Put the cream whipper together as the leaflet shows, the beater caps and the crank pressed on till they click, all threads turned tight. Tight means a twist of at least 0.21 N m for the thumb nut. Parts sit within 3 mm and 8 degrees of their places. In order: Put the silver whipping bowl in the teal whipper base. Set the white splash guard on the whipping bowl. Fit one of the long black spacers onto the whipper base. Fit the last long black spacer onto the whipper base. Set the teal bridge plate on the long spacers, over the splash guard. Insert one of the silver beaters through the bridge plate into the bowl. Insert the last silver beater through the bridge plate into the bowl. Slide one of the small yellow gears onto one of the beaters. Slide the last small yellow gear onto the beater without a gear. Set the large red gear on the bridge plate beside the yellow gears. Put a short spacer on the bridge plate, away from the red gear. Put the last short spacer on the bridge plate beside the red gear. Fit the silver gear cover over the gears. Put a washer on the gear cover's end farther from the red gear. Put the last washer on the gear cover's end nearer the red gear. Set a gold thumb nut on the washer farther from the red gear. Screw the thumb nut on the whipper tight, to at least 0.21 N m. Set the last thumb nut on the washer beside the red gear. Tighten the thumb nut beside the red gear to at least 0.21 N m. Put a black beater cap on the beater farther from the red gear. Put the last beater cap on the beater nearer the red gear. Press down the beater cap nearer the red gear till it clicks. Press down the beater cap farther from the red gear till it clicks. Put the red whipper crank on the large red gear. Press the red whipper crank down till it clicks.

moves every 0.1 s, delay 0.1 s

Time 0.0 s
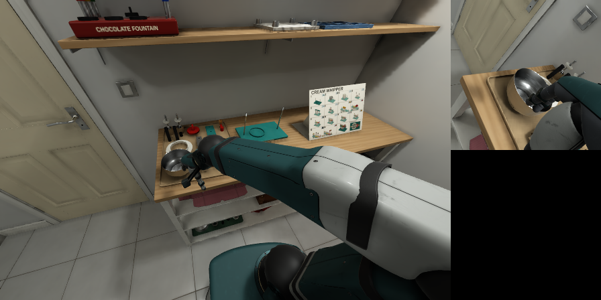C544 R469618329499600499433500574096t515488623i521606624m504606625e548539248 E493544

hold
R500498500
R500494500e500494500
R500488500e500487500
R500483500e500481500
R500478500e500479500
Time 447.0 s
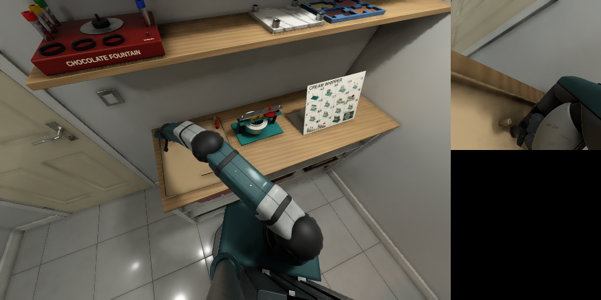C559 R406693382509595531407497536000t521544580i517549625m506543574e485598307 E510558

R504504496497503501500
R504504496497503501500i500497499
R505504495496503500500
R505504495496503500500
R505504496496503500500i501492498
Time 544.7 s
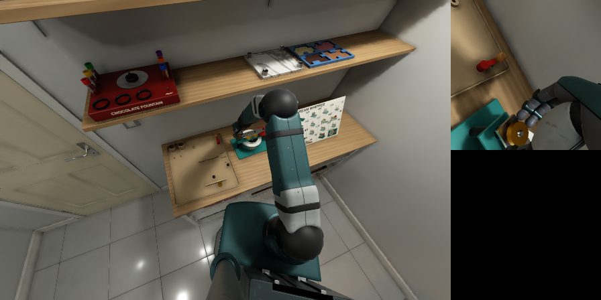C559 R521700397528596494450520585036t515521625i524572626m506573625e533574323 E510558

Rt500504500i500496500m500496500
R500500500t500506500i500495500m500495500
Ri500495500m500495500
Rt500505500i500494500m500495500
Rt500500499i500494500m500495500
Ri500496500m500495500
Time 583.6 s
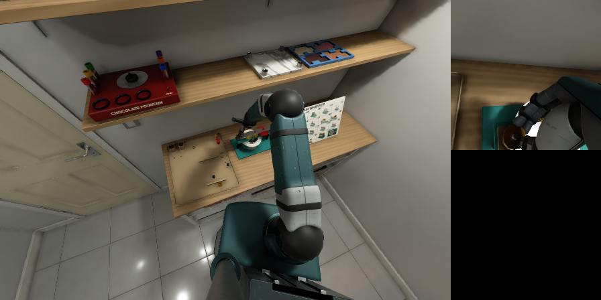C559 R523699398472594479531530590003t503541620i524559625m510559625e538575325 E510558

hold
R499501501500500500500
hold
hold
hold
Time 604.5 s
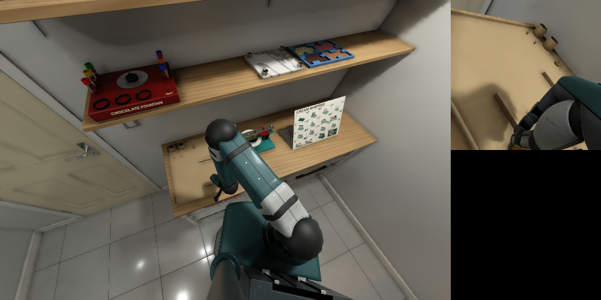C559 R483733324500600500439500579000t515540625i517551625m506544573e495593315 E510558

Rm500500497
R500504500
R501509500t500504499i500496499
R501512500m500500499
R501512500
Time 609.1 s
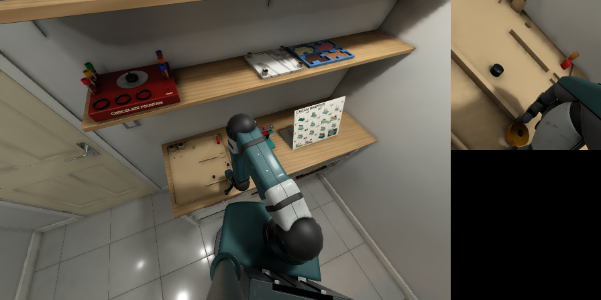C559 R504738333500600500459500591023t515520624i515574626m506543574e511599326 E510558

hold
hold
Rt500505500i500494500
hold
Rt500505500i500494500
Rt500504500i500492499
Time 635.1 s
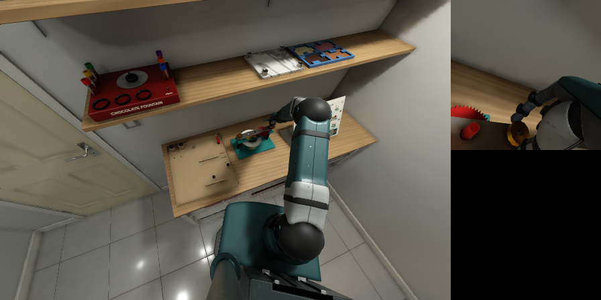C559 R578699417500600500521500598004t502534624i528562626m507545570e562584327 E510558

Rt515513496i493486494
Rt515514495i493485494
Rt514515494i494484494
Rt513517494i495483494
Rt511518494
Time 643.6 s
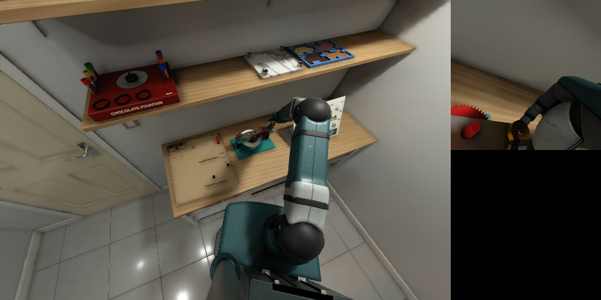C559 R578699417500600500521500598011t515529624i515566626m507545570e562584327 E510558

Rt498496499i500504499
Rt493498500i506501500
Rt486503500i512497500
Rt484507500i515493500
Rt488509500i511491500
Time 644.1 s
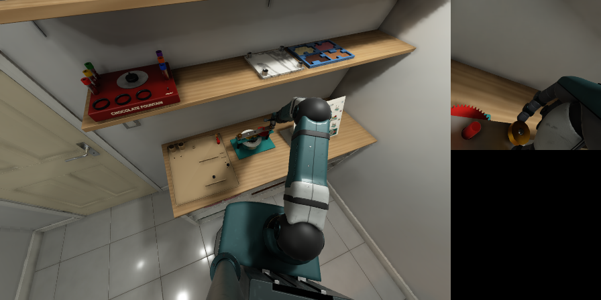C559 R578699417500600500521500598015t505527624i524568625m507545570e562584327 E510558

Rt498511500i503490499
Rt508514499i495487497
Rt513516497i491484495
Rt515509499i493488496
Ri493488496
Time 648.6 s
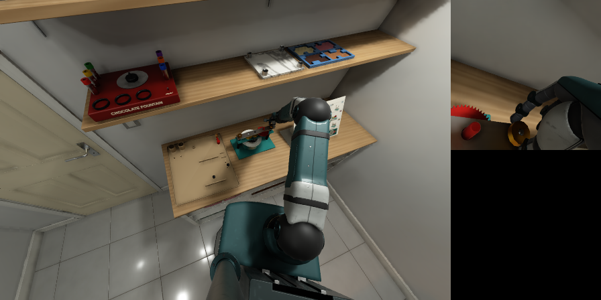C559 R578699417500600500521500598003t501535624i529561626m507545570e562584327 E510558

Rt514512496i492487494
Rt514513495i493486494
Rt513515495i493485494
Rt512516494i495484494
Rt511518494i497483494
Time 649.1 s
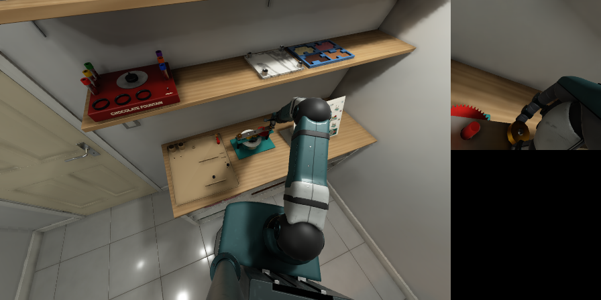C559 R578700417500600500521500598010t510530625i520566626m507545570e562585327 E510558

hold
Rt502499499i498501499
Rt501496499i499504500
Rt500496499
Rt495498500i505502500
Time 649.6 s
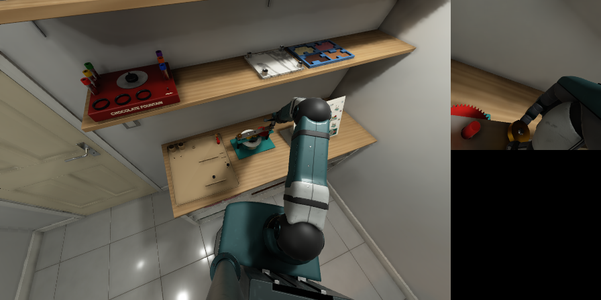C559 R578700417500600500521500598015t515527624i515569625m507545570e562585327 E510558

Rt488502500i511498500
Rt484507500i515494500
Rt486509500i513492500
Rt496510500i505490499
Rt506513499i496487497
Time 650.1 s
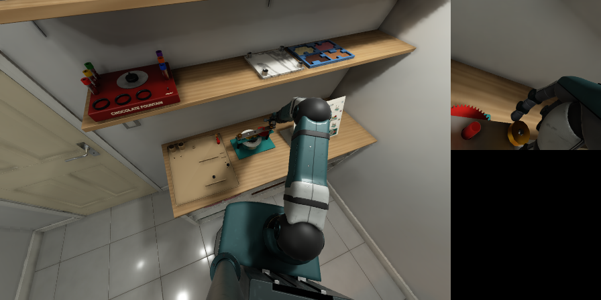C559 R578699417500600500521500598007t498532624i532563626m507545570e562584327 E510558

Rt513515498i491484495
Rt514509499i492488496
hold
Rt514509498i493488495
Rt514511497i493488495
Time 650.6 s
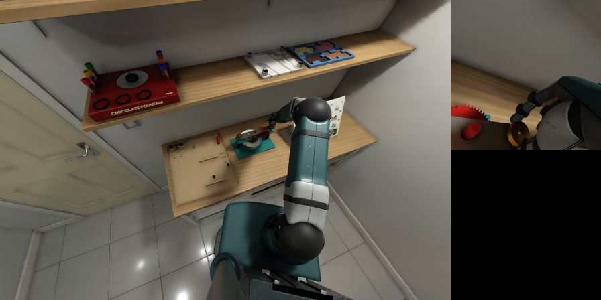C559 R578699417500600500521500598003t502534624i528561626m507545570e562584327 E510558

Rt514513496i493487494
Rt514514495i493486494
Rt514515494i494485494
Rt513517494i495484494
hold
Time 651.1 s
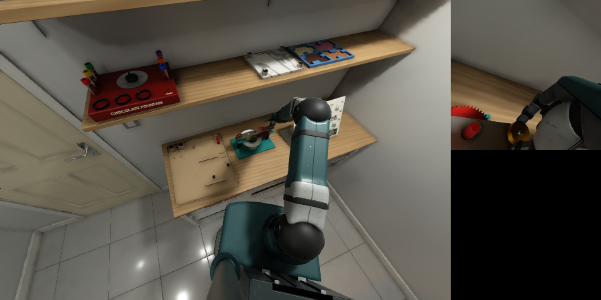C559 R578699417500600500521500598011t511529624i519565626m507545570e562584327 E510558

Rt503501499i497500500
Rt501498499i499503500
R500500500t500496499i499504500
Rt497498499i502503499
Rt491500500i509500500
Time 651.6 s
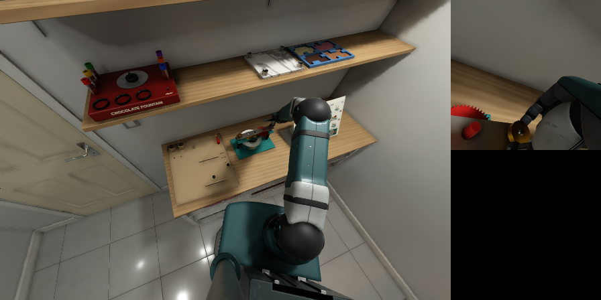C559 R578700417500600500521500598016t515526624i515569625m507545570e562585327 E510558

Rt485505500i514495500
Rt485509500i515492500
Rt492510500i508491500
Rt502512499i499489498
Rt511515499i493485496
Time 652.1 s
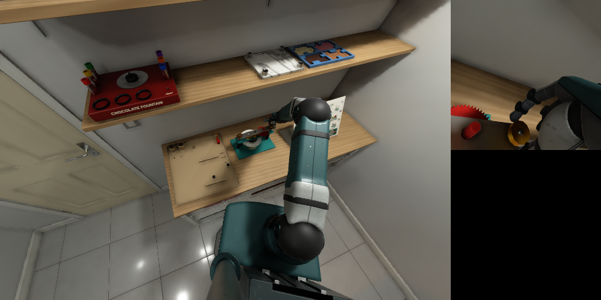C559 R578700417500600500521500598004t498534624i532562625m507545570e562585327 E510558

Rt513515498i491484495
Rt514509499i492488496
Rt515509498i493488495
Rt515510497i494487494
Rt515512496i494487494
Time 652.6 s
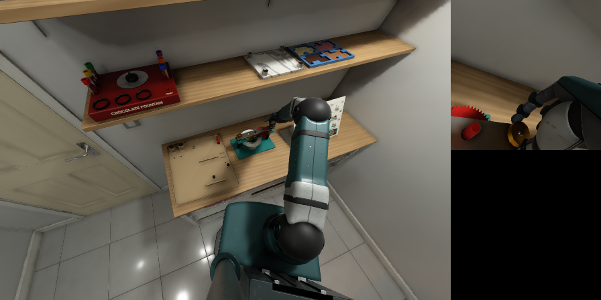C559 R578699417500600500521500598005t502533624i527562626m507545570e562585327 E510558

Rt515514495i493486494
Ri493486494
Rt514516494i494484494
Rt513518494i496483494
Ri498483495
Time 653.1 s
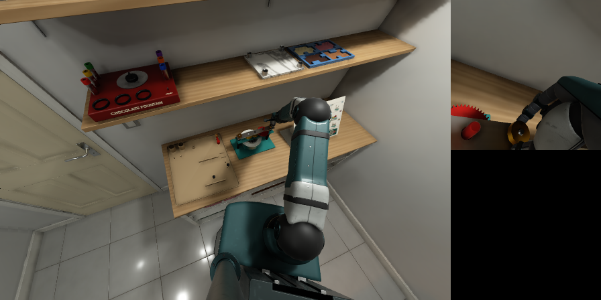C559 R578700417500600500521500598012t510529624i518566626m507545570e562585327 E510558

Rt504499500i497501500
Rt502496500i499504500
R498500500t500496499i501504499
R499500500t494499499i506501499
R501500500t487503500i512497500
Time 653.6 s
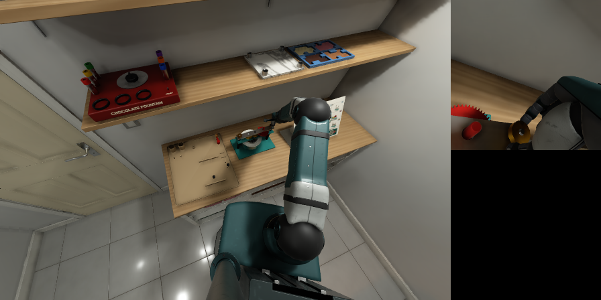C559 R578700417500600500521500598017t514525624i516570625m507545570e562585327 E510558

Rt484508500i515493500
Rt488509500i511491500
Rt498511500i503490499
Rt508514499i495487497
Rt513515498i491484495
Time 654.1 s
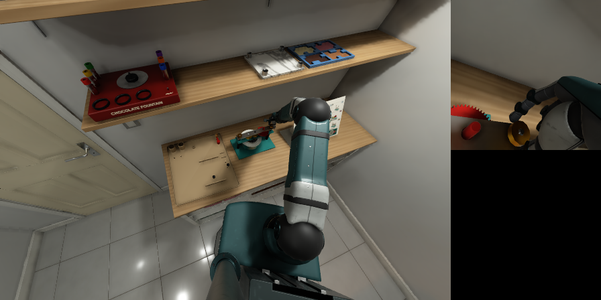C559 R578700417500600500521500598003t498535624i531561625m507545570e562585327 E510558

Rt515510499i492487496
hold
Rt514510498i493487495
Rt514512496i493486494
Rt514513495i493486494
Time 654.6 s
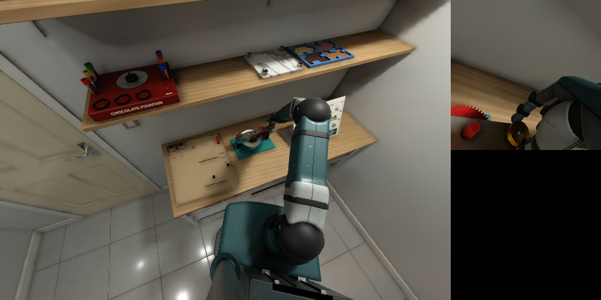C559 R578700417500600500521500598006t504533625i527562626m507545570e562585327 E510558

R500500499i493485494
Rt513516494
Ri495484494
Rt510518493
Rt503500499i497501499
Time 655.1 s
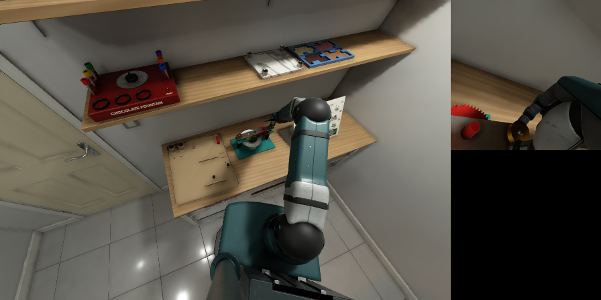C559 R578700417500600500521500598011t513529624i516566626m507545570e562585327 E510558

Rt501497500i499503500
Rt500496500i500504500
Rt496498500i504502500
Rt489501500i510499500
Rt484506500i515494500
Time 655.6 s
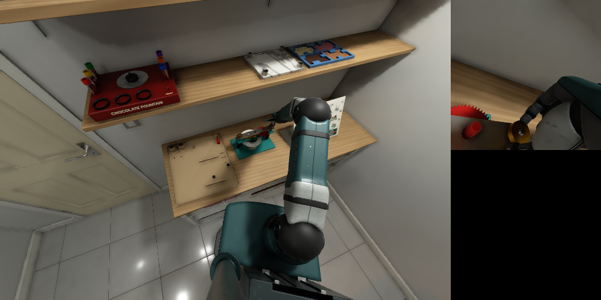C559 R578700417500600500521500598017t513525624i517570625m507545570e562585327 E510558

Rt485508500i514492500
Rt493510499i506491499
Rt504512499i497488498
Rt512515498i492485496
Rt515509499i492487496
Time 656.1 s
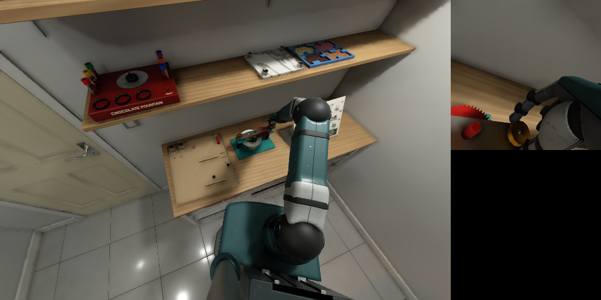C559 R578700417500600500521500598001t499537624i530560625m507545570e562585327 E510558

Ri493488496
Rt514509498i493488495
Rt514511497
Rt514512496i493487494
Rt514514495i493486494
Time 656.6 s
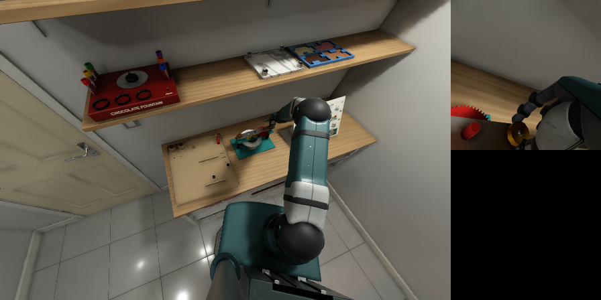C559 R578700417500600500521500598006t504533624i526562626m507545570e562585327 E510558

Rt514515495i493485494
Rt513516494i495484494
Rt511518494
Rt504501499i497500499
Rt502498499i498502499
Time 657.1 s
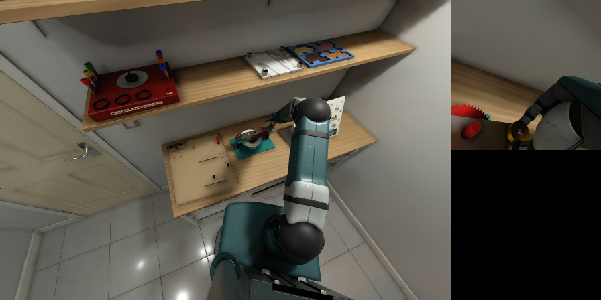C559 R578700417500600500521500598012t514529624i516566626m507545570e562585327 E510558

Rt501496499i499504499
Rt499497500i502503500
Rt492500500i508500500
Rt486504500i513496500
Rt484508500i514492500
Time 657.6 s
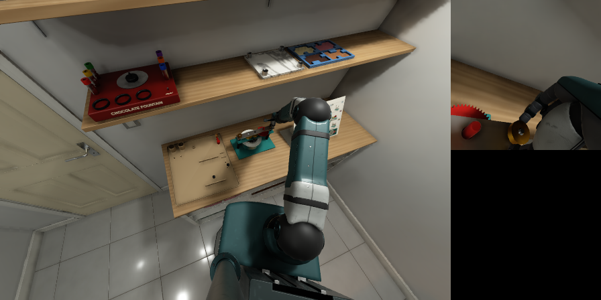C559 R578700417500600500521500598017t510525624i520570625m507545570e562585327 E510558

Rt490509500i509491500
Rt500511500i501490499
Rt510515499i494486497
Rt513515498i491484495
Rt514510499i493487496
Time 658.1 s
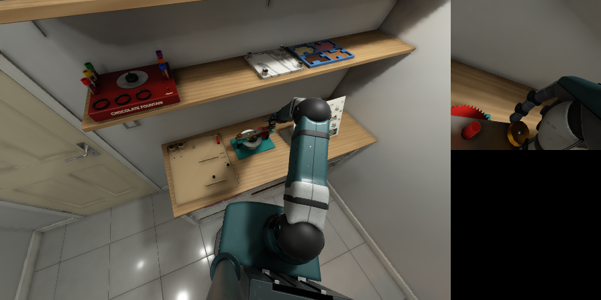C559 R578700417500600500521500598002t500536624i530560625m507545570e562585327 E510558

Rt514509498i493488495
Rt515510498
Rt515511496i493487494
Rt515513495i493486494
Rt515514495i493485494
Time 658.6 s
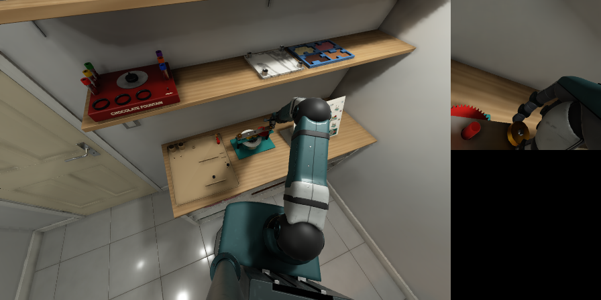C559 R578700417500600500521500598007t504532624i525563626m507545570e562585327 E510558

Rt514516494i494484494
hold
Rt510519494i499483495
Rt503500500i499501500
Rt501497500i499504500
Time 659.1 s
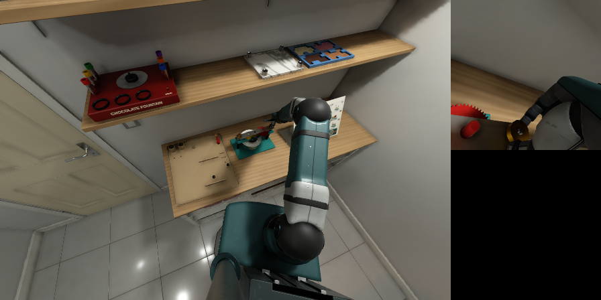C559 R578700417500600500521500598012t514529624i515566626m507545570e562585327 E510558

R498500500t500496499i500504499
Rt495498499i505501499
R501500500t489502500i512497500
Rt484507500i515493500
Rt487509500i513492500
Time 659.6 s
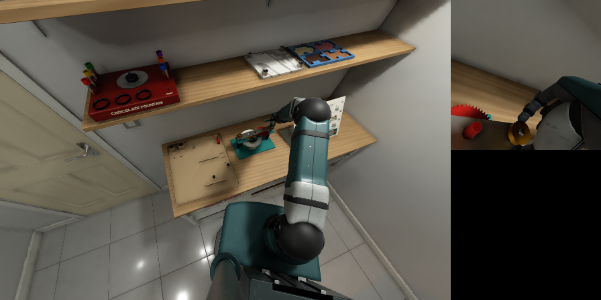C559 R578700417500600500521500598016t506526624i523569625m507545570e562585327 E510558

Rt496510499i504491499
Rt507513499i496488498
Rt513515498i491484495
Rt514510499i492487496
Rt514509499
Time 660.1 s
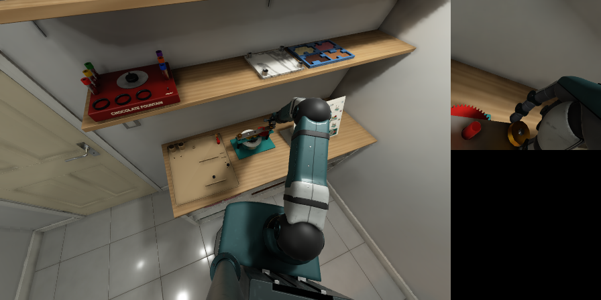C559 R578700417500600500521500598002t500536624i529561625m507545570e562585327 E510558

Rt514510498i493487495
Rt513512497
Rt513513496i493486494
Rt513514495i493485494
Rt513515494
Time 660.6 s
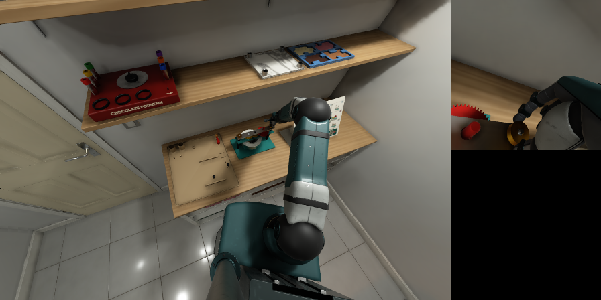C559 R578700417500600500521500598008t506531625i524564626m507545570e562585327 E510558

Rt512517494i495483494
hold
Rt503500499i497500499
Rt501497499i499503500
Rt500496499i500504500
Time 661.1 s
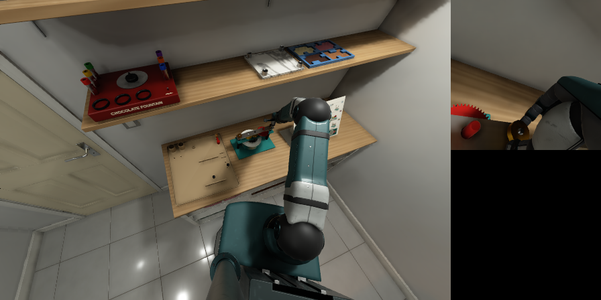C559 R578700417500600500521500598013t515528624i515567625m507545570e562585327 E510558

Rt497497500i503502500
Rt490500500i509500500
Rt485505500i514495500
Rt484509500i514492500
Rt492510500i508491499
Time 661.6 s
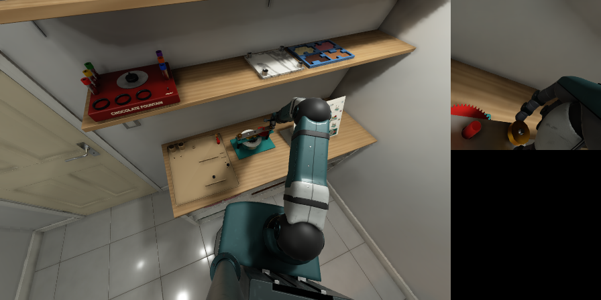C559 R578700417500600500521500598014t503528624i526567626m507545570e562585327 E510558

R500500500t502512499i499489498
Rt512515498i493485496
Rt513514498i491484495
Rt514508499i493488496
Ri493488495
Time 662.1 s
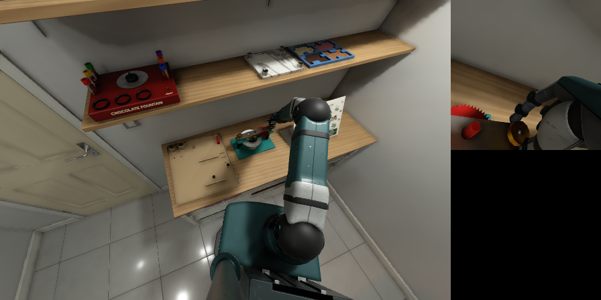C559 R578700417500600500521500598000t500537624i529560626m507545570e562585327 E510558

Rt515510498i493488495
Rt515511496i493487494
Rt515513495i493487494
Rt514514495i493486494
Rt514516494i494485494
